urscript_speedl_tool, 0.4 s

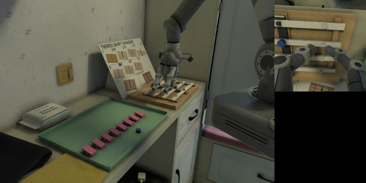R 170 327 1007, 1 100 1, -51 1 -86, 17, tips 0 -21 176, 30 124 157, 0 19 178, -30 119 162. Base. Camera 418, 1 34 94, 100 -2 0

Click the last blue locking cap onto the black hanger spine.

speedl(in_tool([0.018, 0.230, -0.002, 0.00, 0.00, 0.00]), a=5)
rq_move(226)
set_thumb([0.000, 0.000, 0.000])
set_index([0.000, 0.000, 0.000])
set_middle([0.000, 0.000, 0.000])
set_ring([0.000, 0.003, -0.003])
set_base([0.000, 0.000, 0.000])
